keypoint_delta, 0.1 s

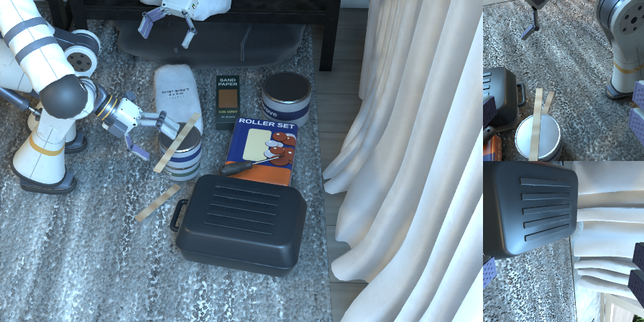R -189 1138 1120, 76 63 -16, 61 -78 -12, 120. L -208 1068 1450, -37 50 -79, -90 2 44, 120. Camera 1471, 0 73 68, 100 -1 0

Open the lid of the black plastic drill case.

R500521500501500500500499500 L500521500500500500500499500
